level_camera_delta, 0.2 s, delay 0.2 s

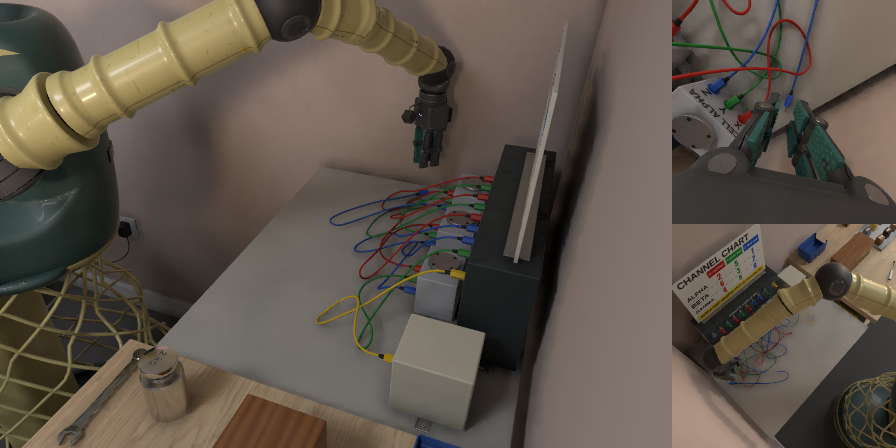R 226 591 1197, 0 100 1, -31 0 95, 20. Base. Camera 709, 0 55 83, 100 0 0

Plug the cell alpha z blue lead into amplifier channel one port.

R489556509499498499500 B500500500
